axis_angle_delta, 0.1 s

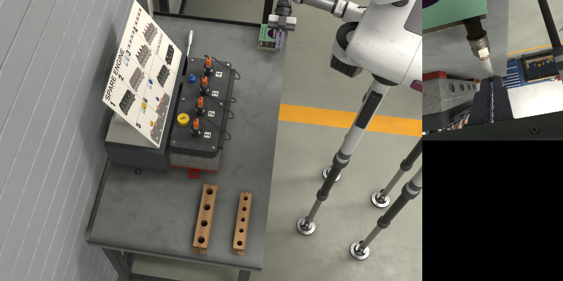R 535 -141 80, -29 81 -51, -94 -34 0, 4. Base. Camera 133 1148 1681, 24 -42 -87, -88 -48 0

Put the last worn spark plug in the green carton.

position: 0.2 -0.7 -1.1; rotation: -0.94 -0.33 0.00 2.9; gripper: 0.0
base: 0.0 0.0 0.0
